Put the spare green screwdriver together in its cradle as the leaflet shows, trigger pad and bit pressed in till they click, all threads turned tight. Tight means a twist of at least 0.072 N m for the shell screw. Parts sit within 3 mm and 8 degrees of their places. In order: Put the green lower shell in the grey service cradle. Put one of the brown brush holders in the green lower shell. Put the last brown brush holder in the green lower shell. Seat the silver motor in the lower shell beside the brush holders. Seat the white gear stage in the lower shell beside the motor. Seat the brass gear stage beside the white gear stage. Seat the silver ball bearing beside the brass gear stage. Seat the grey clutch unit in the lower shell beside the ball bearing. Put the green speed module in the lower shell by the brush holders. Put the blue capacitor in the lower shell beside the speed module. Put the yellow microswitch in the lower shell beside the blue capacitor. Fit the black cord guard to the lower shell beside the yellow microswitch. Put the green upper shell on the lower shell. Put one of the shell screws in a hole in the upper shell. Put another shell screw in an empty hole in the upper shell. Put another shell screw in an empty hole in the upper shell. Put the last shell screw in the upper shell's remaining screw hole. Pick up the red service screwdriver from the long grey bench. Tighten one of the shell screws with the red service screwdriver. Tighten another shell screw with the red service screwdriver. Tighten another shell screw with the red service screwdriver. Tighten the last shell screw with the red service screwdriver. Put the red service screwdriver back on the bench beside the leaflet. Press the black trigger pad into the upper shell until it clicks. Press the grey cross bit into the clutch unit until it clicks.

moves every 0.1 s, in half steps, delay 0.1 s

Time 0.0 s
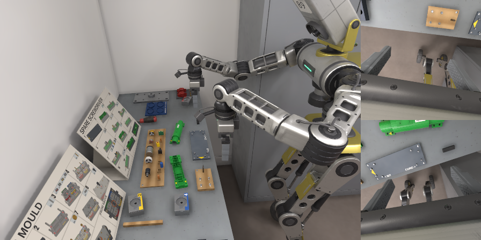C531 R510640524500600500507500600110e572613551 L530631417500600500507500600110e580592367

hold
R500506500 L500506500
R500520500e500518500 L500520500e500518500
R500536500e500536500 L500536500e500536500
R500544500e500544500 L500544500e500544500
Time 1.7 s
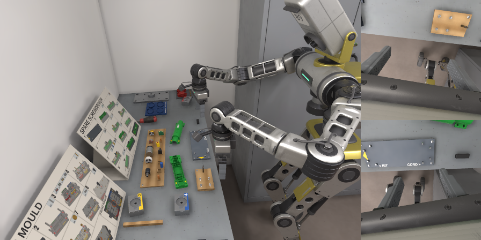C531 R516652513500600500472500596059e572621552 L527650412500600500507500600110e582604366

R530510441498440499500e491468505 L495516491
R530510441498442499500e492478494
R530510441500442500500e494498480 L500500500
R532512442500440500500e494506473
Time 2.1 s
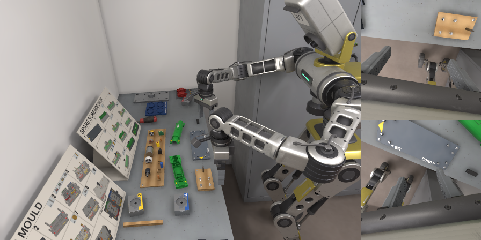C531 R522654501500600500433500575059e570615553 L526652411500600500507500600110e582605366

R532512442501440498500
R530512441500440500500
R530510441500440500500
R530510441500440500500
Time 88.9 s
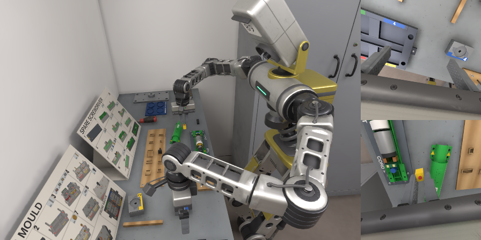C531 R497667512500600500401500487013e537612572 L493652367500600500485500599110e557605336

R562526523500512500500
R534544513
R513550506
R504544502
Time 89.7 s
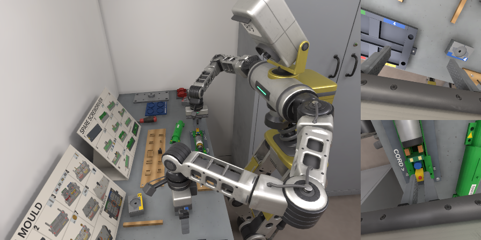C531 R511678517500600500400500497013e547610578 L493652367500600500485500599110e557605336

hold
R500502500
hold
R500508500
R500512500
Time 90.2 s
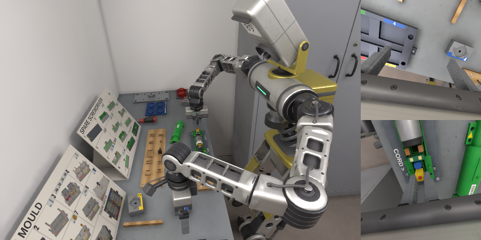C531 R511678517500600500400500496013e547610578 L493652367500600500485500599110e557605336

R500514500e495498498
R500512500
hold
R500502500
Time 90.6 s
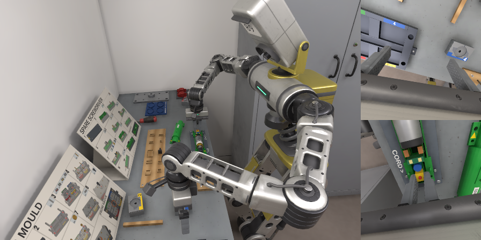C531 R511681517500600500400500496013e547610578 L493652367500600500485500599110e557605336

hold
hold
R500500500500498500510
R500500500500498500509
hold
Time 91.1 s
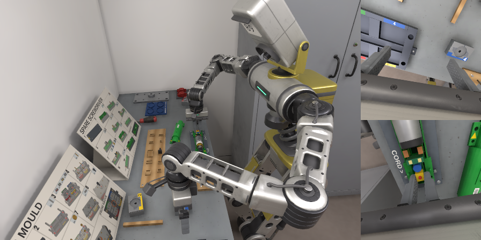C531 R511681517500600500400500496023e547610578 L493652367500600500485500599110e557605336

hold
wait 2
R500480500
R498460499
R488446493
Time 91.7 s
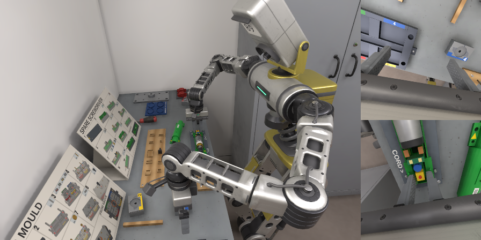C531 R511680517500600500400500495022e547610578 L493652367500600500485500599110e557605336

R474446480500500500508
R448466460
R425488443
R415498434
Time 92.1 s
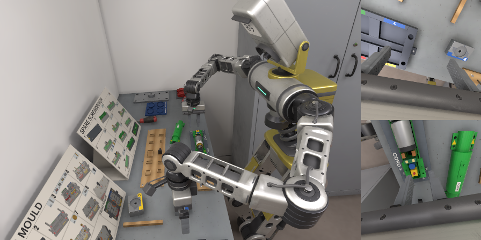C531 R505670513500600500400500495030e541610575 L493652367500600500485500599110e557605336

R414500432
R413500434
R413500434
R415502434
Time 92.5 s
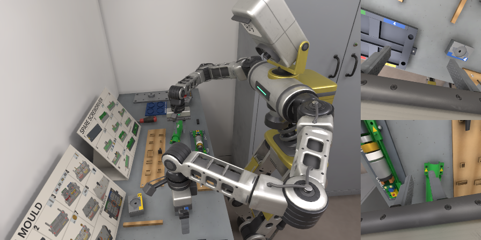C531 R486670498500600500400500496030e524617560 L493652367500600500485500599110e557605336

R415502434e445498417
R423506442
R434512451
R461526470
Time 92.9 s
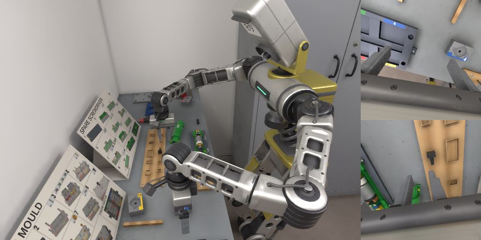C531 R469670485501600500400501495030e512618542 L493652367500600500485500599110e557604336

R485536489
R497530501
hold
hold
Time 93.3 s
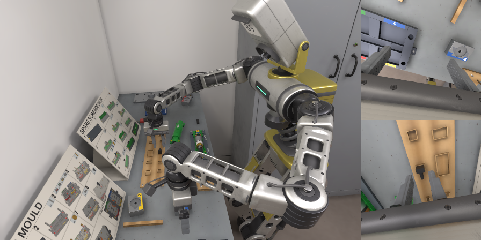C531 R464676481500600500400500495030e510620536 L493652367500600500485500599110e557605336

hold
R501514498
R502526496
R502532496
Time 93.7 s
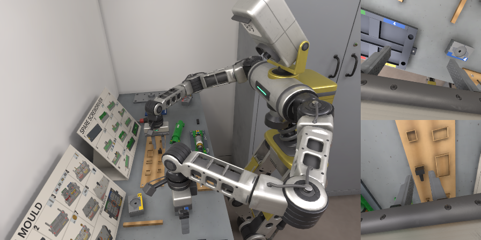C531 R464678480500600500400500495030e511621536 L493652367500600500485500599110e557605336

R501528498
R500516500
R500506500
hold
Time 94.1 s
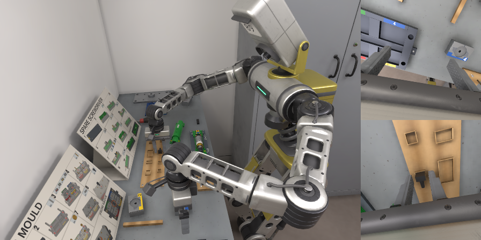C531 R464682480500600500400500495030e511623535 L493652367500600500485500599110e557605336

R500500500500502500483
hold
hold
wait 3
R500482500
